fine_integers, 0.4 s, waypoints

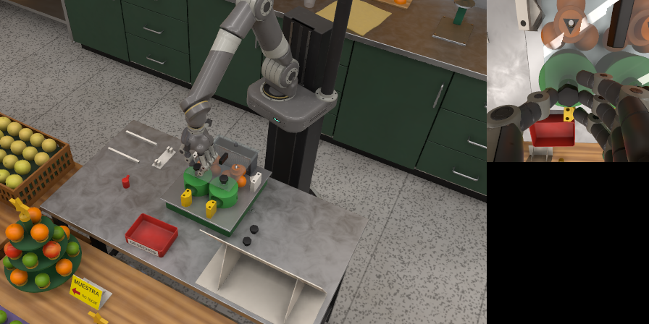R 525 16 203, 1 0 -100, -25 97 0, 26, tips 0 -25 177, 30 20 178, 0 24 180, -30 20 178. Base. Camera 1385 1008 1572, -52 -46 -72, -69 72 4
52472,1647,20316,-3899,31118,-2,2634,0,-2534,17655,3034,1961,17807,0,2429,17955,-3034,1976,17796,0,0,0

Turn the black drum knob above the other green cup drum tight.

52509,1593,19796,2213,31283,-21,988,0,-827,16868,3034,1388,17462,0,1267,17386,-3034,1503,17451,10,-1,-4
